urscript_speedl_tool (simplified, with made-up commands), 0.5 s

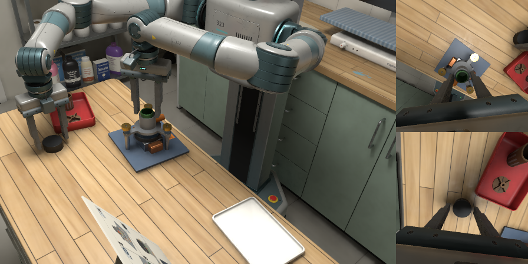R -397 747 887, 0 100 0, 77 0 64, 72. L -113 649 918, 0 100 0, -98 0 22, 52. Camera 777, 3 62 79, 100 -5 0

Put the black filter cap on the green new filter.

right: speedl(in_tool([0.000, 0.000, 0.009, -0.01, 0.00, 0.00]), a=5)
right: rq_move(178)
left: speedl(in_tool([0.010, -0.064, -0.065, 0.00, 0.00, 0.00]), a=5)
left: rq_move(151)
